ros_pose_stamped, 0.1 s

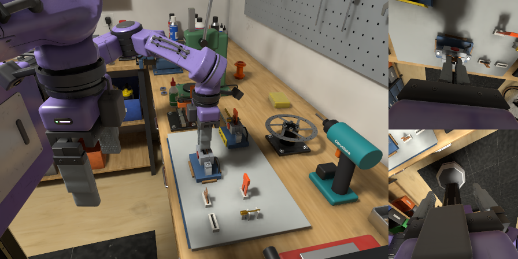R 346 -95 280, 0 0 -100, 0 -100 0, 94. L 499 204 105, -3 -1 -100, 22 -98 0, 12. Base. Camera 483 -368 527, -2 83 -55, 100 1 -1
right_pose: {position: {x: 0.3461, y: -0.0954, z: 0.2802}, orientation: {x: -1.000, y: 0.000, z: 0.000, w: 0.000}}
right_gripper: {position: 0.0940}
left_pose: {position: {x: 0.4987, y: 0.2040, z: 0.1053}, orientation: {x: 0.994, y: 0.111, z: -0.014, w: 0.002}}
left_gripper: {position: 0.0118}
base: {forward: 0.0000, left: 0.0000, turn_left: 0.000}

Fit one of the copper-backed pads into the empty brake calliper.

right_pose: {position: {x: 0.3460, y: -0.0954, z: 0.2803}, orientation: {x: -1.000, y: 0.000, z: 0.000, w: 0.000}}
left_pose: {position: {x: 0.4988, y: 0.2040, z: 0.1054}, orientation: {x: 0.994, y: 0.111, z: -0.015, w: 0.002}}
left_gripper: {position: 0.0272}
base: {forward: 0.0001, left: 0.0000, turn_left: 0.000}
